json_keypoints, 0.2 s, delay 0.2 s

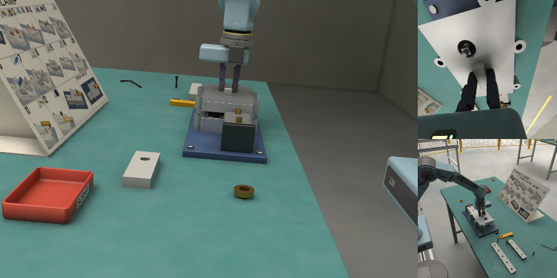R 542 -140 102, 0 0 -100, -100 -1 0, 17. Base. Camera 571 902 317, 1 -95 -31, -100 -4 8
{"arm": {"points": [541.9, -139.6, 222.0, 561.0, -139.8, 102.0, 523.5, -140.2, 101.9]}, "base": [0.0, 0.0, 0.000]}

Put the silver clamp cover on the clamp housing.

{"arm": {"points": [542.0, -139.6, 213.9, 556.5, -139.9, 94.0, 528.7, -140.2, 93.8]}, "base": [0.0, 0.2, 0.000]}
